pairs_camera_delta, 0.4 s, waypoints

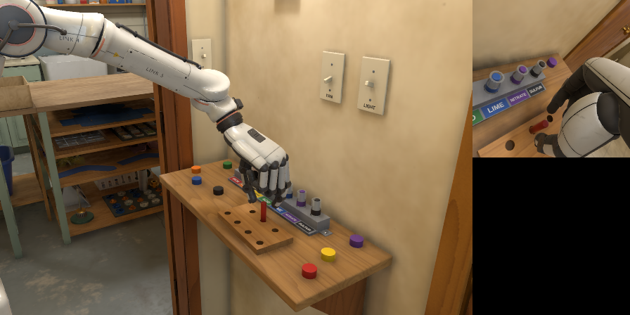R 68 100 961, 1 93 36, 88 16 -44, 22, tips 21 36 177, 22 97 178, 9 62 105, -14 57 93, -31 55 84. Camera 528, -1 -93 -37

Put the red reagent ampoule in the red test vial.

position x=+0 y=+8 z=+3 rotation rx=+0.1 ry=+0.0 rz=-0.1 grip=-1 thumb thumb_x=+0 thumb_y=+0 thumb_z=+0 index index_x=+0 index_y=-1 index_z=+0 middle middle_x=+0 middle_y=+0 middle_z=+0 ring ring_x=+0 ring_y=+0 ring_z=+0 little little_x=+0 little_y=+0 little_z=+0
